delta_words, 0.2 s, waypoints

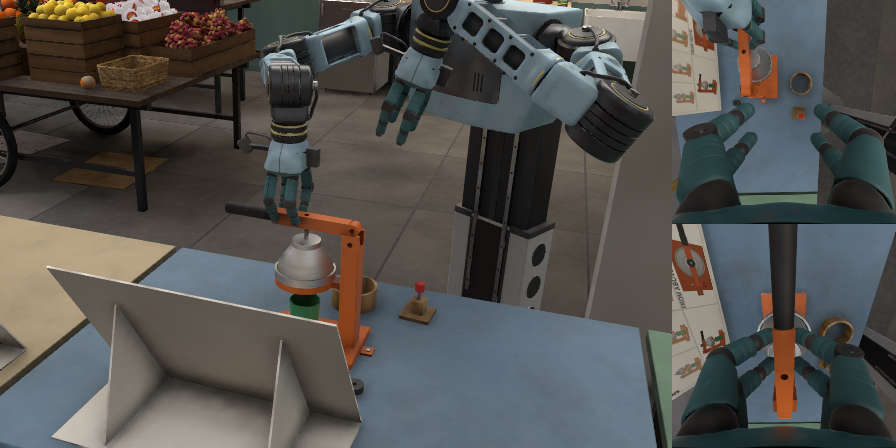R -66 471 1120, 0 100 0, 31 0 95, 15, tips 19 -16 130, 19 16 130, -19 16 130, -19 -16 130. L 114 320 1152, -28 95 11, 31 -2 95, 61, tips 19 39 131, 19 -38 131, -19 -39 131, -19 39 131. Base. Camera 719, 1 40 92, 100 -3 0

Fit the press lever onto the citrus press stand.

R down 2 away 1 tipaway 0 close 14t500522489i500465478m500465479r500534480 L right 0 open 1t500500500i500500500m500499500r500500500 B500500500
